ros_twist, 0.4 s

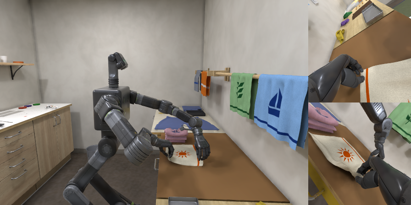R 345 -70 856, 27 11 -96, 89 36 29, 0, tips 16 42 123, 21 56 125, 4 57 125, -12 49 121, -28 53 109. L 541 -78 844, -1 2 -100, -27 96 2, 10, tips 14 -34 125, 21 -59 126, 4 -59 125, -12 -60 121, -28 -62 109. Base. Camera 324 -1166 1390, -6 98 -18, 100 5 -1

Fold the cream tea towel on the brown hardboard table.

right_twist: {linear: {x: 0.000, y: 0.000, z: 0.000}, angular: {x: 0.00, y: 0.00, z: 0.00}}
right_gripper: {position: 0.000}
right_thumb: {thumb_x: 0.000, thumb_y: 0.000, thumb_z: 0.000}
right_index: {index_x: 0.000, index_y: 0.000, index_z: 0.000}
right_middle: {middle_x: 0.000, middle_y: 0.000, middle_z: 0.000}
right_ring: {ring_x: 0.000, ring_y: 0.000, ring_z: 0.000}
right_little: {little_x: 0.000, little_y: 0.000, little_z: 0.000}
left_twist: {linear: {x: -0.008, y: 0.001, z: -0.013}, angular: {x: -0.02, y: 0.00, z: -0.08}}
left_gripper: {position: 0.023}
left_thumb: {thumb_x: 0.001, thumb_y: 0.010, thumb_z: 0.000}
left_index: {index_x: 0.000, index_y: -0.010, index_z: 0.000}
left_middle: {middle_x: 0.000, middle_y: -0.011, middle_z: 0.000}
left_ring: {ring_x: 0.000, ring_y: -0.009, ring_z: 0.000}
left_little: {little_x: 0.000, little_y: -0.011, little_z: 0.000}
cmd_vel: {linear: {x: 0.000, y: 0.000}, angular: {z: 0.000}}
